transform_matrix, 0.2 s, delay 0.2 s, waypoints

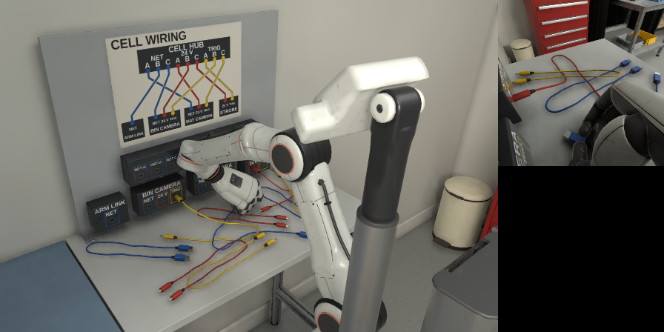R 637 -150 3, 44 -29 -85, -73 -66 -15, 0, tips 25 51 153, 26 82 156, 9 61 97, -14 57 87, -30 57 79. Base. Camera -317 573 772, 69 -55 -47, -62 -79 1
matrix: 0.518 -0.734 0.439 0.637 -0.689 -0.662 -0.294 -0.150 0.506 -0.151 -0.849 0.003; gripper: 0.000; thumb: 0.025 0.051 0.153; index: 0.026 0.082 0.156; middle: 0.009 0.061 0.097; ring: -0.014 0.057 0.087; little: -0.030 0.057 0.079
base: 0.000 0.000 0.000

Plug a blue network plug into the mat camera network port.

matrix: 0.641 -0.634 0.433 0.637 -0.569 -0.771 -0.286 -0.150 0.515 -0.063 -0.855 0.007; thumb: 0.025 0.054 0.153; index: 0.027 0.078 0.154; middle: 0.009 0.061 0.091; ring: -0.014 0.058 0.081; little: -0.030 0.058 0.074
